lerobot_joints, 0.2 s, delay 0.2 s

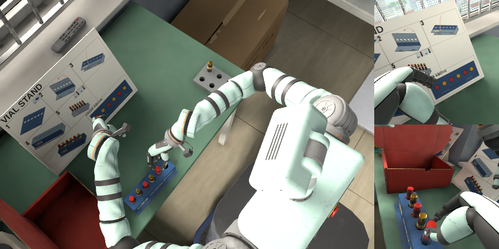R joints 60 29 -63 104 66 -60 70, 416 103 90, -31 39 -87, 79 61 0, 4, tips 13 28 104, 13 51 105, 5 38 53. L joints 52 35 -28 93 70 -82 76, 603 101 151, -5 -47 -88, -100 1 5, 81, tips 13 11 103, 18 -89 104, 3 -89 105. Torso joints 212. Base. Camera 121 333 1367, 23 -30 -93, -77 -63 1
{"right_j1.pos": 60.3, "right_j2.pos": 28.7, "right_j3.pos": -62.7, "right_j4.pos": 104.4, "right_j5.pos": 66.0, "right_j6.pos": -59.6, "right_j7.pos": 70.3, "right_grip.pos": 5, "right_thumb_x.pos": 13.2, "right_thumb_y.pos": 27.9, "right_thumb_z.pos": 104.4, "right_index_x.pos": 13.3, "right_index_y.pos": 50.7, "right_index_z.pos": 105.2, "right_middle_x.pos": 5.4, "right_middle_y.pos": 37.7, "right_middle_z.pos": 52.6, "left_j1.pos": 52.0, "left_j2.pos": 35.4, "left_j3.pos": -27.7, "left_j4.pos": 93.4, "left_j5.pos": 70.4, "left_j6.pos": -82.2, "left_j7.pos": 75.7, "left_grip.pos": 100, "left_thumb_x.pos": 12.9, "left_thumb_y.pos": 10.5, "left_thumb_z.pos": 103.3, "left_index_x.pos": 18.2, "left_index_y.pos": -88.5, "left_index_z.pos": 104.5, "left_middle_x.pos": 3.1, "left_middle_y.pos": -89.2, "left_middle_z.pos": 105.3, "t1.pos": 211.6, "forward.pos": 0.0, "left.pos": 0.0, "turn_left.pos": 0.0}

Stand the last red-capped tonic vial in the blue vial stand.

{"right_j1.pos": 59.3, "right_j2.pos": 28.3, "right_j3.pos": -63.2, "right_j4.pos": 103.3, "right_j5.pos": 64.9, "right_j6.pos": -58.3, "right_j7.pos": 69.1, "right_grip.pos": 0, "right_thumb_x.pos": 14.7, "right_thumb_y.pos": 39.3, "right_thumb_z.pos": 101.1, "right_index_x.pos": 14.9, "right_index_y.pos": 39.4, "right_index_z.pos": 101.3, "right_middle_x.pos": 5.4, "right_middle_y.pos": 37.8, "right_middle_z.pos": 52.5, "left_j1.pos": 52.0, "left_j2.pos": 35.4, "left_j3.pos": -27.7, "left_j4.pos": 93.4, "left_j5.pos": 70.4, "left_j6.pos": -82.2, "left_j7.pos": 75.6, "left_grip.pos": 100, "left_thumb_x.pos": 13.0, "left_thumb_y.pos": 10.2, "left_thumb_z.pos": 102.8, "left_index_x.pos": 18.1, "left_index_y.pos": -88.7, "left_index_z.pos": 104.6, "left_middle_x.pos": 3.1, "left_middle_y.pos": -89.5, "left_middle_z.pos": 105.2, "t1.pos": 211.7, "forward.pos": 0.0, "left.pos": 0.1, "turn_left.pos": 0.0}
